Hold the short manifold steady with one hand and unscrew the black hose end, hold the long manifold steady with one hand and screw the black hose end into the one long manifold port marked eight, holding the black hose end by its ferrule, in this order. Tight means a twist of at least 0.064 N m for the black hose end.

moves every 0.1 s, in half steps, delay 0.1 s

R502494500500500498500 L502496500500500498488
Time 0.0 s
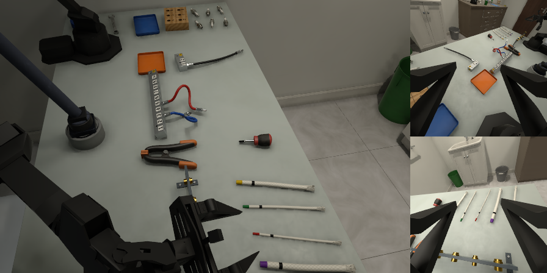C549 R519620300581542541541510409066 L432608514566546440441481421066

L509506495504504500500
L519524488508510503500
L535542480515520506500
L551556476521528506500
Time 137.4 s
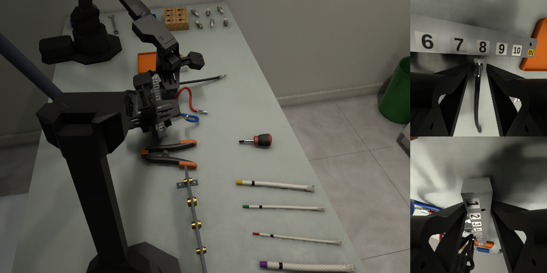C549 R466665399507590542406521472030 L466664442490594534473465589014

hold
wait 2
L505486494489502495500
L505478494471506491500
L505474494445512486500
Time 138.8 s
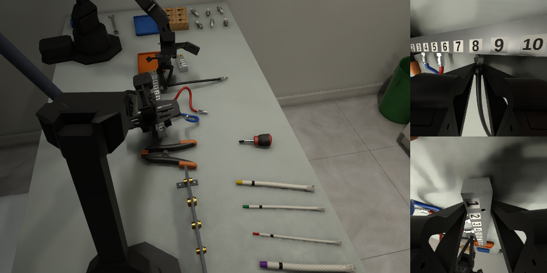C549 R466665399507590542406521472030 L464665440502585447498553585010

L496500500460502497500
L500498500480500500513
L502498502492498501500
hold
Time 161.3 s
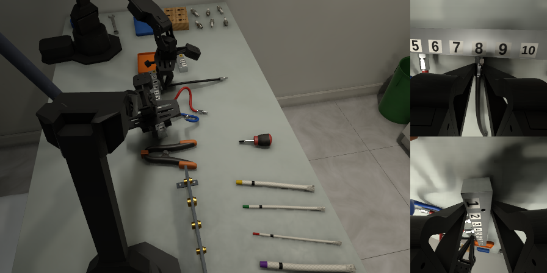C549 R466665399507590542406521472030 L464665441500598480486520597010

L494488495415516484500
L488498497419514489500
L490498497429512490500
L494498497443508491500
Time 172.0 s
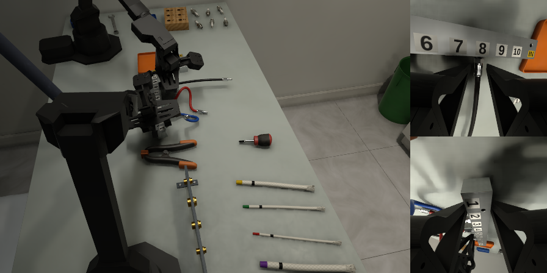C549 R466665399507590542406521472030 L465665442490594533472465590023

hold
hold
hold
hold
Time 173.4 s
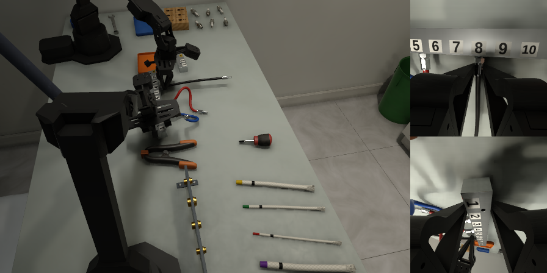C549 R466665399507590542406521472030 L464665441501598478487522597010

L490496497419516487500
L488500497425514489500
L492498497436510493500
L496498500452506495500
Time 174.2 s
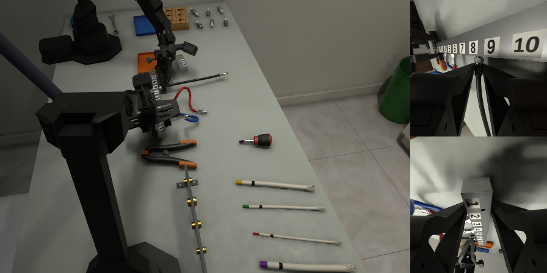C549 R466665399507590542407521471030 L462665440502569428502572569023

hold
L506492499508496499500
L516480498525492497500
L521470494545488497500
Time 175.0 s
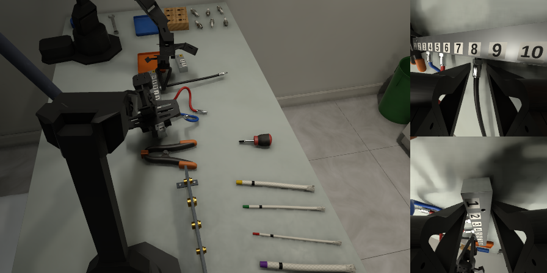C549 R466665399507590542406521471030 L463666441500591458487541590023

L516490504604484510500
L513490506601484512500
L512486503588484508500
L510484501566488505500
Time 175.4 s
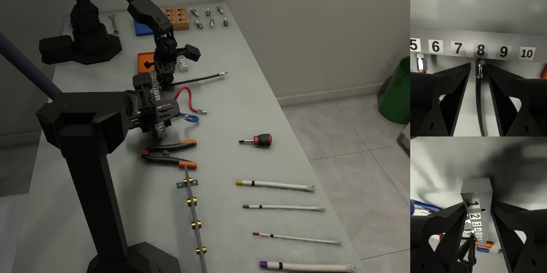C549 R466665399507590542406521472030 L464665442494599511475488596023

L508486499540494503500
L506488497520498500477
hold
hold
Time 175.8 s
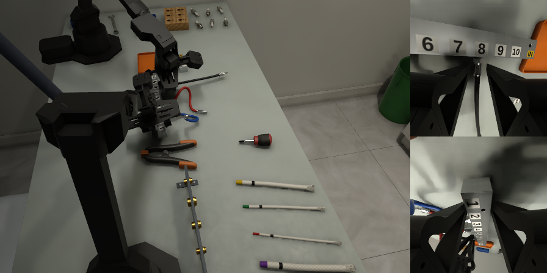C549 R466665399507590542406521472030 L465664442490594533472465590018

hold
hold
hold
L504488496494500497500
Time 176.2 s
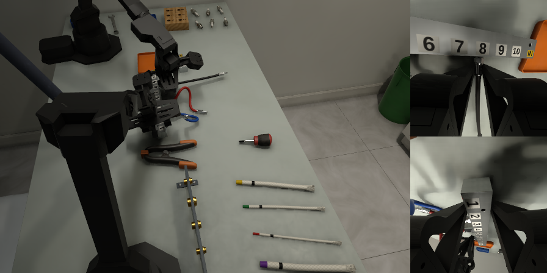C549 R466665399507590542407521471030 L465664442490594534472465590010

L504480496479504492500
L506474497459508487500
L504476496440514483500
L505478494426518481500
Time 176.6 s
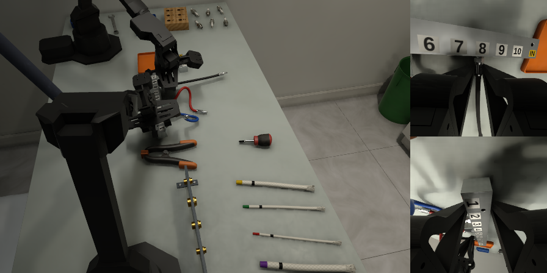C549 R466665399507590542406521471030 L465664442493597524474475593010

L503480494418520481500
L501482492416520480500
L501482494416518478500
L499486494416516480500
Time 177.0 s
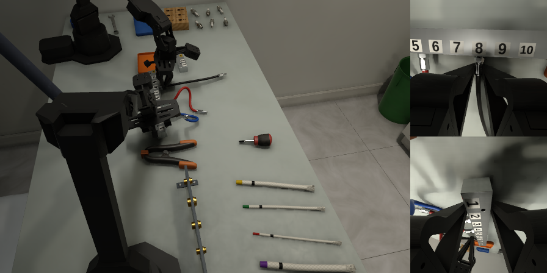C549 R466665399507590542406521472030 L464665441500598482486518597010

L493496493417516485500
L491502495421514489500
L493502495433510490500
L494500495446506494500
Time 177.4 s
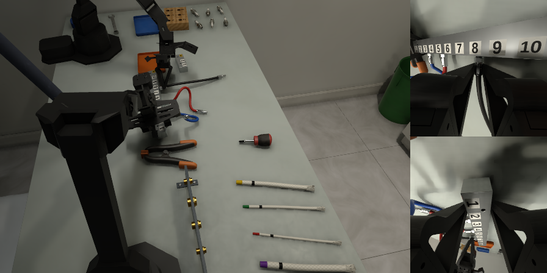C549 R466665399507590542406521472030 L463665440502581442499558581010

L498500496466502496500
L500500498482500500513
hold
hold
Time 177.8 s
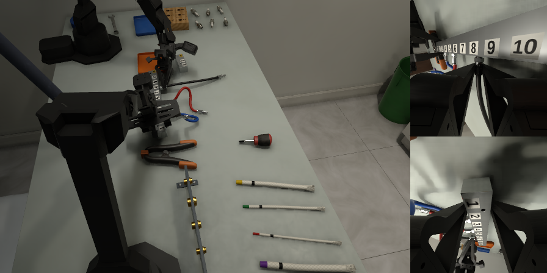C549 R466665399507590542406521472030 L462665440502569428502572569015

hold
L504494498504498498500
L512482497519494496500
L519470496539490496500
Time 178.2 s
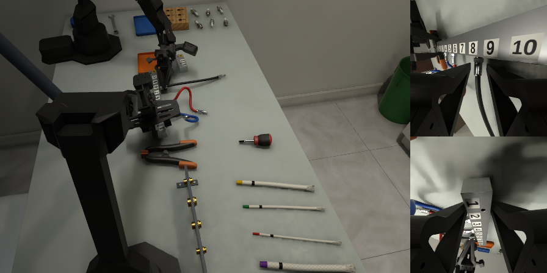C549 R466665399507590542406521472030 L462666440502570429500571570023

L523458493557488496500
L521456492571486498500
L519468494584486504500
L518482498594486507500
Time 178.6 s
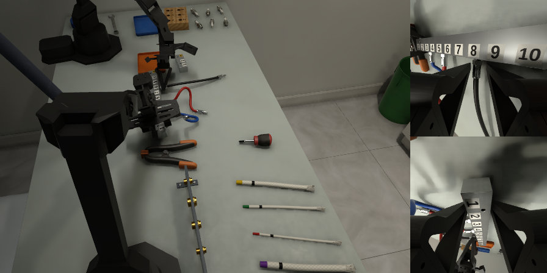C549 R466665399507590542406521472030 L462666441501589455488544589023

L518488502602484510500
L515494506603482512500
L514490504592484508500
L510486501574488506500
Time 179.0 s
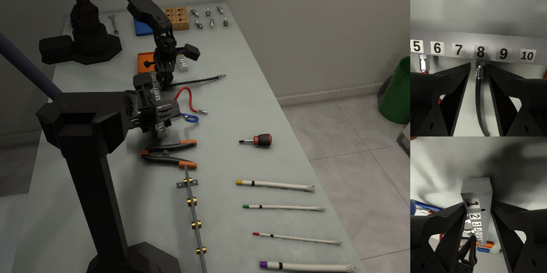C549 R466665399507590542406521472030 L464665441494600507476492597023

L508488497548492503500
L506488497
hold
hold
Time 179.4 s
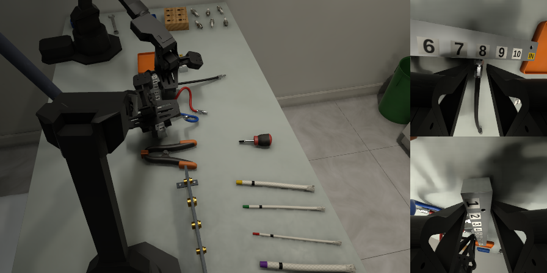C549 R466665399507590542406521472030 L465664442490594533472466590023

hold
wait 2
L505492493498500498477
hold
hold
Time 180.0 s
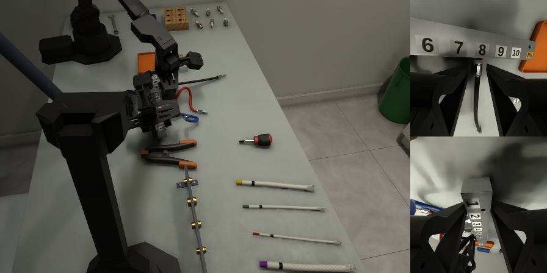C549 R466665399507590542406521472030 L465664442490594534472465589014

L503490494
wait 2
L505484494491502495500
L504476496475506491500
L504472496453510485500
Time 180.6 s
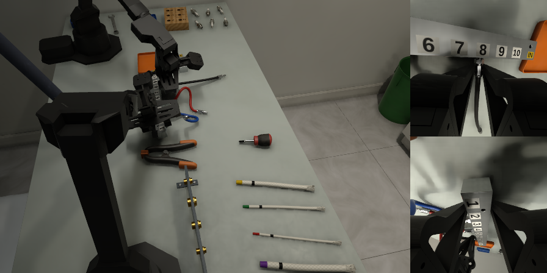C549 R466665399507590542406521472030 L465664442491594533472466590010

L504472496434516482500
L503474494422518481500
L503478494416520480500
L501478494416518478500
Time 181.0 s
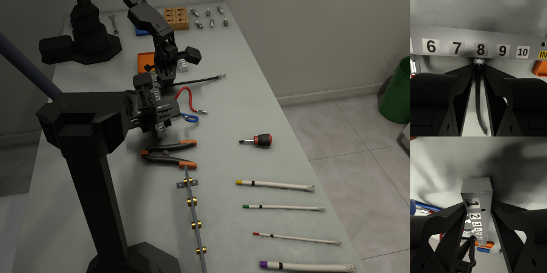C549 R466665399507590542406521472030 L465665441497600501480498598010

L501480494416518478500
L497486494416516480500
L493496495417516487500
L492500497425514489500
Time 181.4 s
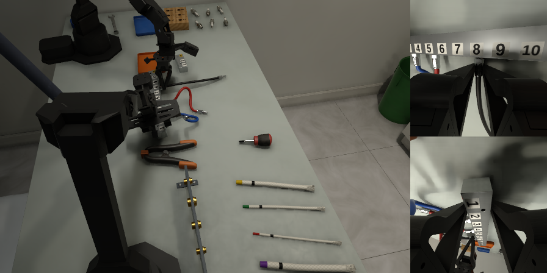C549 R466665399507590542406521472030 L463665440502590457494543590010

L494500497437510491500
L498498498452506495500
hold
L504498502486498498513
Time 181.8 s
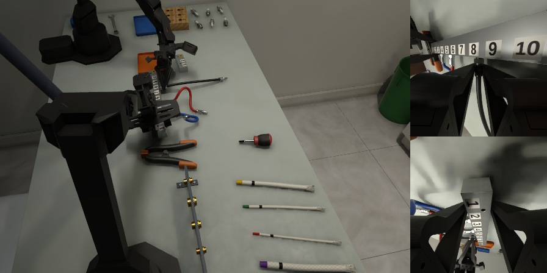C549 R466665399507590542406521472030 L462665440501572430503570572010

hold
hold
hold
L506490499508498499500
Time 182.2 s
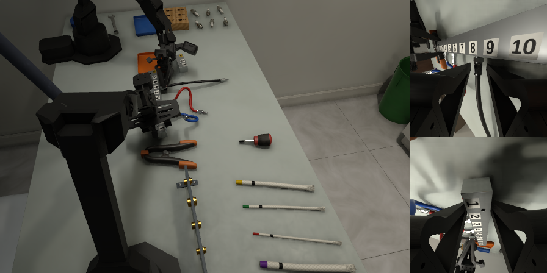C549 R466665399507590542406521472030 L462665440502569428502572569023

L514480498525494497500
L521470494545488497500
L525460493559486497500
L523460493571486498500
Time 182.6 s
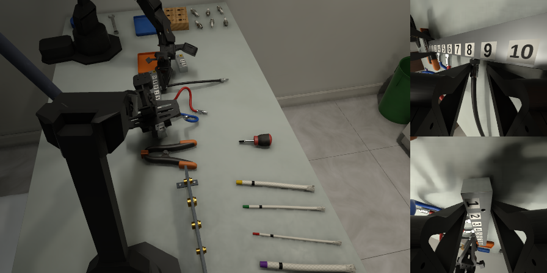C549 R466665399507590542406521472030 L462667441501580440494560580023

L519472494584486504500
L516482498594486507500
L516490502602484510500
L513494506601484512500
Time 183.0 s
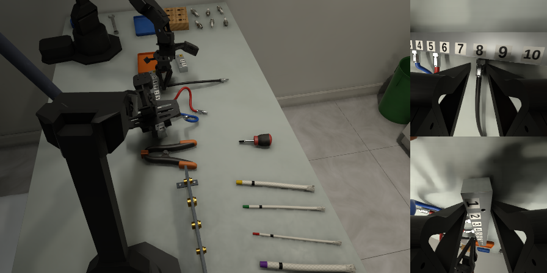C549 R466665399507590542406521472030 L464665441499598482481518597023

L514488504589484510500
L510486499570488506500
L508486497544492503500
L505488494522498501477
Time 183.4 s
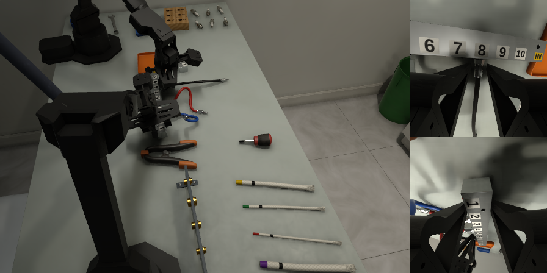C549 R466665399507590542406521472030 L465665442492596528473471592023

hold
L505490494
hold
hold
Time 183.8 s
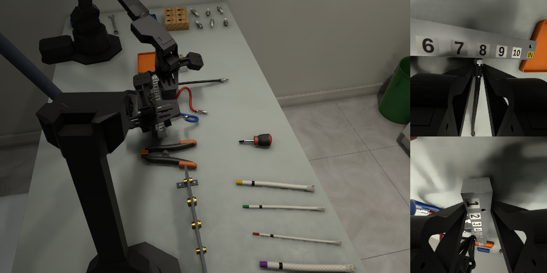C549 R466665399507590542406521472030 L465664442490594534473465589010

hold
L505488494494500495500
L504480496481504492500
L504472496461508488500
L504472496440512483500
L502474496426516481500
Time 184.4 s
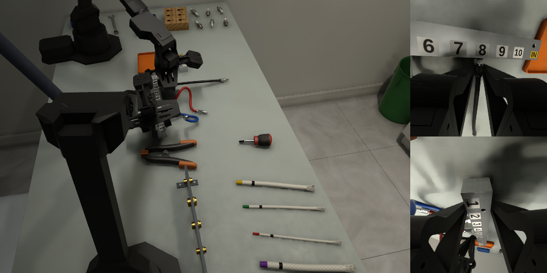C549 R466665399507590542406521472030 L465665442494598521475478594010

L503476494418518481500
L501476494416520480500
L501478494416518480500
L498482496416518480500
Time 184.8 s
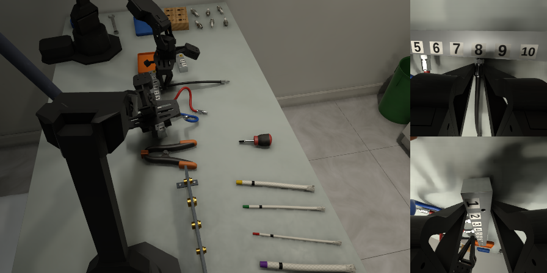C549 R466665399507590542406521472030 L464665441501596472489528595010

L492490497417516485500
L490498497421514487500
L492498497431510490500
L496498498445506492500
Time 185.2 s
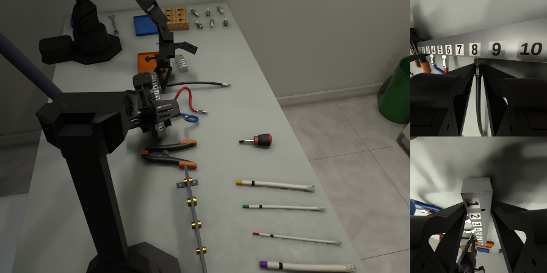C549 R466665399507590542406521472030 L462665440502579439500561579010

L500496500464502496500
L502496500480500498513
hold
hold
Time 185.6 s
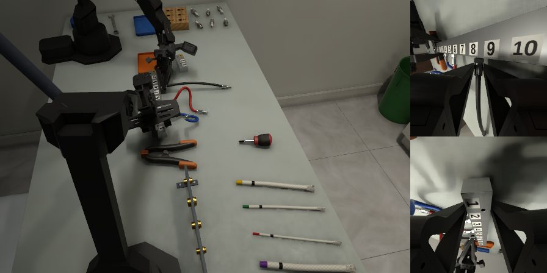C549 R466665399507590542406521472030 L462665440502569428503572569022

hold
L502494500504498500500
L510484499518494498500
L518472498537490496500
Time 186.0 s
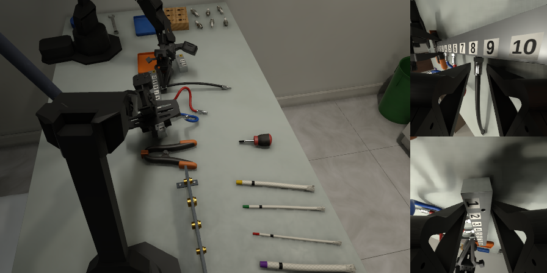C549 R466665399507590542406521472030 L461667440501571430499570571023

L525460493555488496500
L525456491569486498500
L521468492582486503500
L518480498592486506500
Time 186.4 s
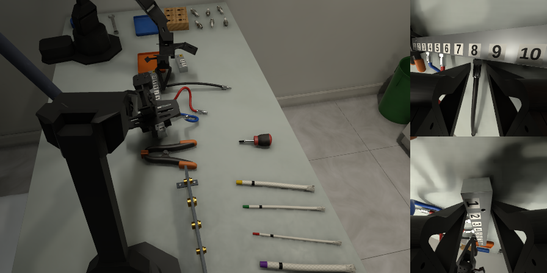C549 R466665399507590542406521472030 L463665441501591460487540591023

L516486502600484509500
L513494506605482512500
L511490505594484509500
L510488501576488507500
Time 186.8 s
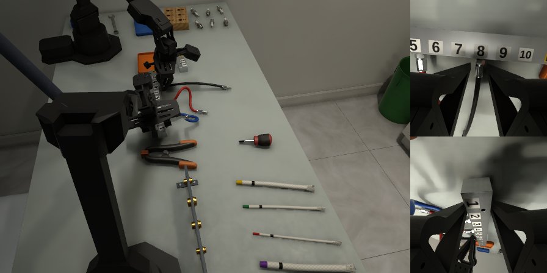C549 R466665399507590542406521472030 L464665442494599512475487596023

L508488499550492504500
hold
hold
hold
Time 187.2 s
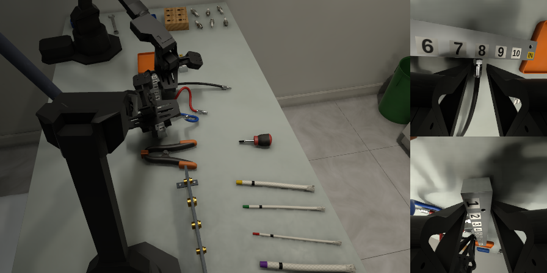C549 R466665399507590542406521472030 L465664442491594533472466590023

hold
hold
L505490494500500498477
hold
hold
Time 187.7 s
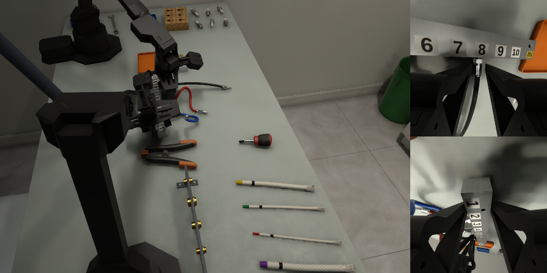C549 R466665399507590542406521472030 L465664442490594534472465590011

hold
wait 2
L504484496491502495500
L504474496473506491500
L504470496453510487500
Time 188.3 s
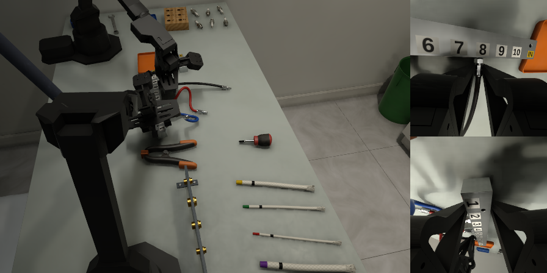C549 R466665399507590542406521472030 L465664442491595531473468591010

L502470496434516482500
L503474494422518481500
L501476494416520478500
L501476494414520478500
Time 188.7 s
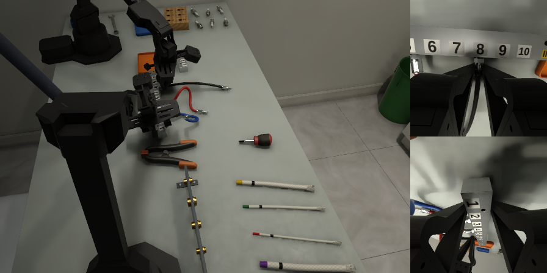C549 R466665399507590542406521472030 L464665441498600496482504598010

L500478496416518478500
L496484496415518482500
L492496497417516487500
L492500497425514489500
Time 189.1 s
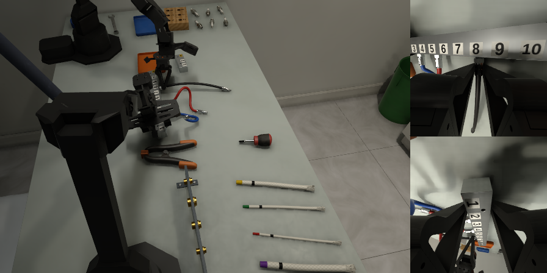C549 R466665399507590542406521472030 L463665440502588452496548588010

L494498497437510491500
R505484507 L498498500455504493500
L502498500472500497500
L502496502486498498513
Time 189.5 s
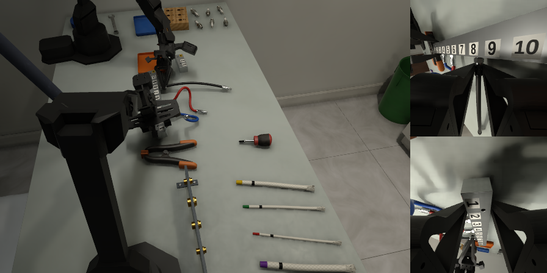C549 R466665399507590542406521472030 L462665440502571429503571571010

hold
L502496502
hold
L506490499508498499500
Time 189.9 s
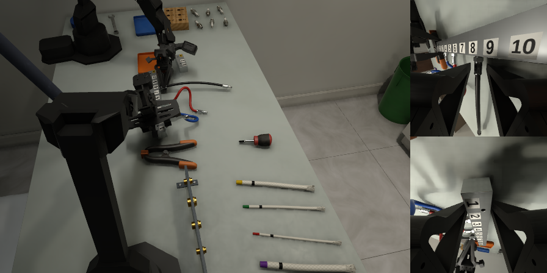C549 R466665399507590542406521472030 L462665440503569428502572569023

L514480498523494497500
L523470495543488497500
L525458491559486497500
L523460491572486500500
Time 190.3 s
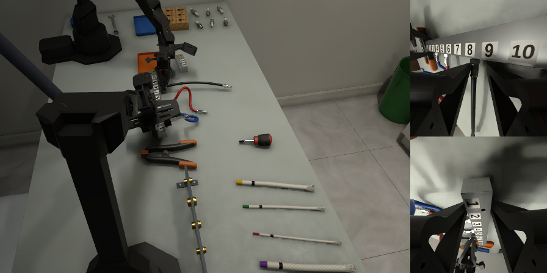C549 R466665399507590542406521472030 L462666441502583444493556582023

L519472494584486504500
L518482498594486507500
L518492502602484510500
L515494506603482512500
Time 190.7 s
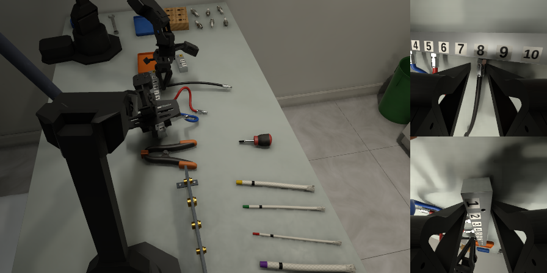C549 R466665399507590542406521472030 L464665441498599489480511597023

L514488504590484508500
L510486501570488506500
L508486499542494503500
L506488497520496500477
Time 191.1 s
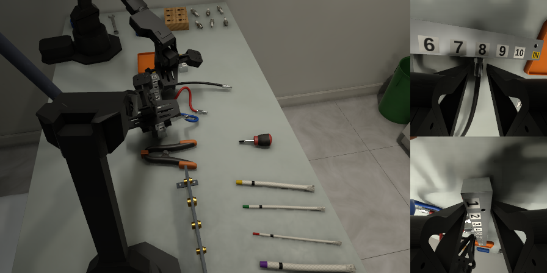C549 R466665399507590542406521472030 L465664442491595530473468591023

hold
L505490494502500498500
hold
hold
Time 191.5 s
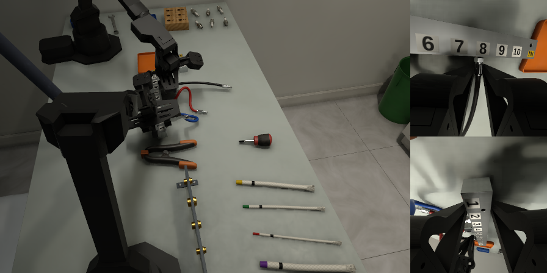C549 R466665399507590542406521472030 L465664442491594534472465589010

hold
L505488494494502497500
L504480496481504492500
L504472496461508488500
L502472496442514483500
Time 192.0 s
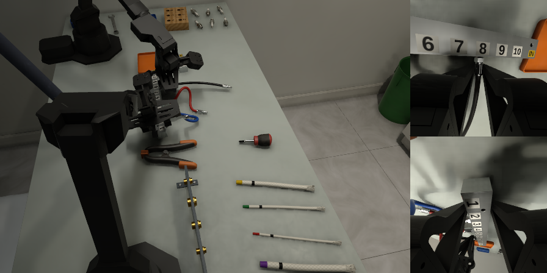C549 R466665399507590542406521472030 L465664442493596528473471592010

L503474494426518481500
L501476494418520481500
L499478494416520480500
L499480494416518480500
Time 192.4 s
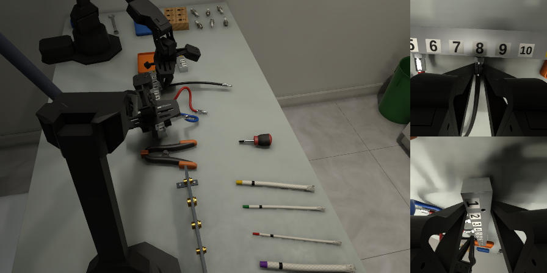C549 R466665399507590542406521472030 L464665441500599489484511598010

L496482496416518480500
L493492495417518485500
L488500497421516489500
L488500497431512490500
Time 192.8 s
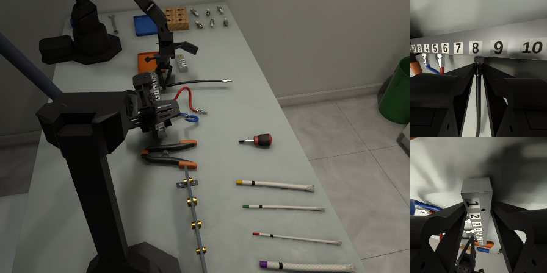C549 R466665399507590542406521471030 L463665440502585447498553585010

L492500497444506494500
L496498498464502496500
L500498500482500500513
hold
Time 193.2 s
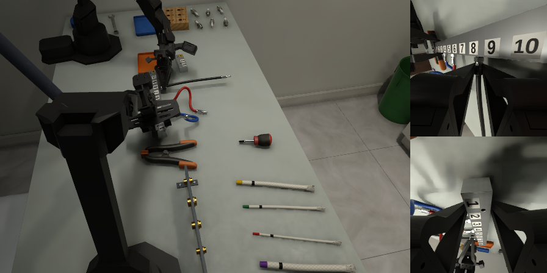C549 R466665399507590542406521472030 L462665440502570428502572570011

hold
hold
L502494500502498498500
L512484497517494496500
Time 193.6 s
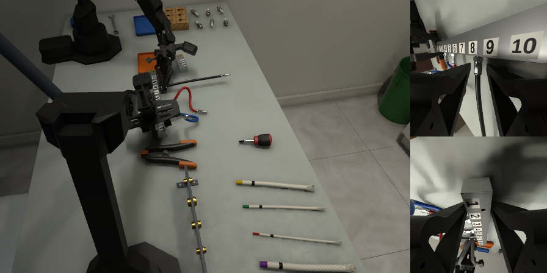C549 R466665399507590542406521472030 L462666440502569428502572569023

L521474494535490496500
L523462491555488496500
L523456491567488498500
L519464492578486503500
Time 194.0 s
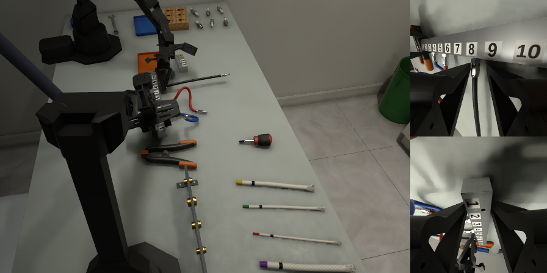C549 R466665399507590542406521472030 L462666440501586449491551586023

L518478498590486506500
L516486502600484509500
L515494506605482512500
L514490504596484509500
